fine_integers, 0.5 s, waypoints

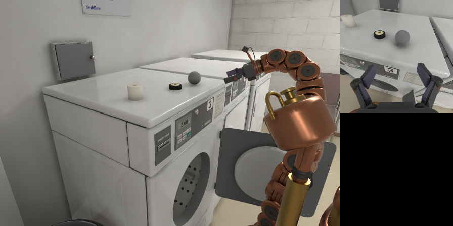R 429 -58 1145, 77 49 -41, 57 -82 10, 96. Camera -223 728 1364, 76 -54 -37, -58 -82 0
42925,-5839,114522,-23109,-8057,-15437,9599

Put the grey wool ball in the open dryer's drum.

52023,-1996,117522,-22704,-7776,-16470,9600
